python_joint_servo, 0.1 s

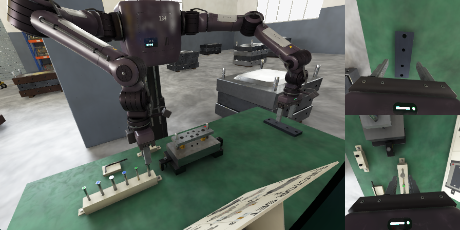R joints 99 38 -126 96 -58 4 56, 482 -214 123, 0 0 -100, 100 0 0, 29. L joints 85 56 -125 59 -54 16 -84, 496 515 66, 0 0 -100, -5 -100 0, 78. Torso joints 850. Base. Camera 901 -290 481, -82 36 -45, 44 90 -7
right.servo_j([1.720, 0.671, -2.204, 1.673, -1.020, 0.064, 0.984])
right.gripper.move(0.029)
left.servo_j([1.482, 0.979, -2.175, 1.030, -0.941, 0.283, -1.464])
left.gripper.move(0.078)
torso.move(0.850)
base.move(0.000, 0.000, 0.000)

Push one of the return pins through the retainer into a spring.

right.servo_j([1.684, 0.659, -2.209, 1.644, -0.995, 0.050, 0.973])
right.gripper.move(0.030)
base.move(0.000, 0.000, 0.001)
